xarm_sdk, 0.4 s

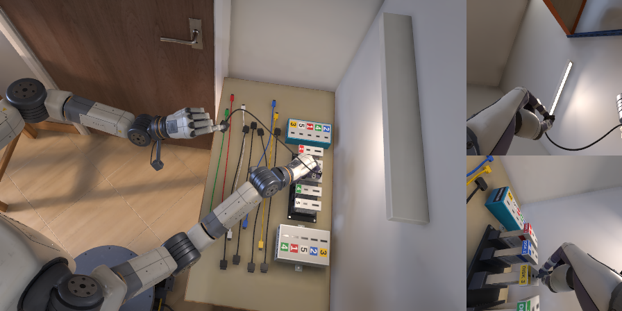R 718 -543 926, 25 -69 -68, 95 2 32, 0, tips 4 43 123, 17 55 127, 6 45 63, -10 43 56, -22 42 51. L 593 -251 1170, 67 -73 -13, 26 39 -88, 0, tips 17 -38 124, 17 -56 126, 7 -45 63, -10 -43 56, -22 -41 51. Base. Camera 207 -480 2000, 37 17 -91, 50 -86 4
right.set_servo_cartesian([718.4, -543.2, 926.1, 154.5, 41.4, 73.6])
right.set_gripper_position(0)
right.move_thumb(4.5, 42.6, 123.0)
right.move_index(16.9, 54.7, 126.6)
right.move_middle(6.5, 44.5, 63.1)
right.move_ring(-10.4, 42.8, 56.0)
right.move_little(-21.8, 41.6, 51.0)
left.set_servo_cartesian([592.6, -251.4, 1170.0, -98.2, 27.1, -141.2])
left.set_gripper_position(0)
left.move_thumb(16.7, -37.8, 124.3)
left.move_index(17.2, -55.6, 125.9)
left.move_middle(6.6, -45.2, 62.8)
left.move_ring(-10.0, -43.5, 55.8)
left.move_little(-21.7, -41.4, 51.2)
base.move(0.0, 0.0, 0.0)

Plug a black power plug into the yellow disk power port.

right.set_servo_cartesian([715.9, -549.7, 915.0, 155.7, 41.3, 71.5])
right.move_thumb(17.0, 68.2, 112.3)
right.move_index(21.9, 25.8, 112.6)
right.move_middle(6.4, 44.6, 63.0)
right.move_ring(-10.7, 43.1, 56.5)
right.move_little(-21.3, 41.6, 51.0)
left.set_servo_cartesian([594.1, -253.9, 1168.7, -98.4, 27.1, -141.3])
left.move_thumb(20.2, -59.9, 115.3)
left.move_index(20.5, -32.2, 115.3)
left.move_middle(6.6, -45.2, 62.7)
left.move_ring(-10.2, -43.7, 55.5)
left.move_little(-21.3, -41.4, 51.2)
